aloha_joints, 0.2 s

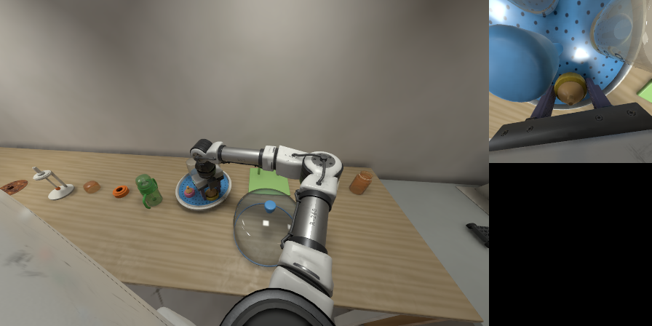R joints 6 95 -95 106 -87 84 -144, 579 356 43, 0 0 -100, 89 -45 0, 57. Torso joints 613. Base. Head 26 41. Camera 246 37 593, 68 33 -65, 44 -90 0
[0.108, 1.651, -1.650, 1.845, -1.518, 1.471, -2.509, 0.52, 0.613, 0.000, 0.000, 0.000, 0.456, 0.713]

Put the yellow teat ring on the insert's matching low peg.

[0.108, 1.651, -1.650, 1.845, -1.518, 1.471, -2.510, 0.71, 0.613, 0.000, 0.000, 0.000, 0.456, 0.713]
